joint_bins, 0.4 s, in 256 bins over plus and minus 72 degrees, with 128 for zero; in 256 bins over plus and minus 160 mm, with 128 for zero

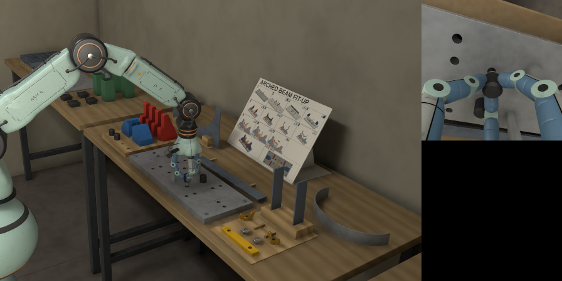R joints 33 41 81 7 51 -94, 484 -320 923, 3 1 -100, 55 83 2, 16, tips 0 -15 145, 14 8 146, -15 8 146. Torso joints 282. Base. Camera -683 -1260 1706, 74 54 -40, 60 -80 4

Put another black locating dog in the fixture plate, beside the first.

128 131 129 129 124 127 50 128 128 128 128 128 128 128 128 128 128 128 128 128
